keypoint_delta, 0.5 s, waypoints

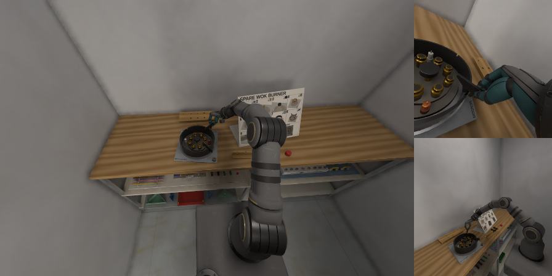R 31 586 608, -21 98 -5, -65 -10 75, 0, tips 14 32 104, 20 45 105, 7 44 105. Base. Camera 693, 0 76 65, 100 0 0

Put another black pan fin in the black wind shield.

R500521500500500501500500500t501520491i497490496m497489494 B500500500
